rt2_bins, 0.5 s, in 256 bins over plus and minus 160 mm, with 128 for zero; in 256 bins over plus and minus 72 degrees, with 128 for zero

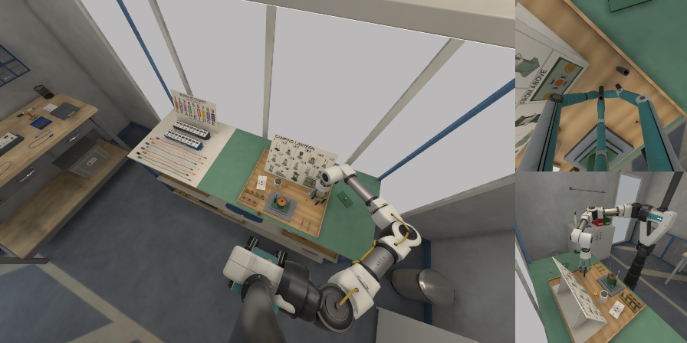R 554 -149 75, 1 0 -100, -98 -18 -1, 9, tips 0 -12 200, 10 6 200, -8 4 200. Base. Camera 37 19 1137, 43 20 -88, 42 -91 0

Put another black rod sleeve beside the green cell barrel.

0 124 132 162 128 129 131 255 128 130 127 125 126 126 131 127 128 128 128 128
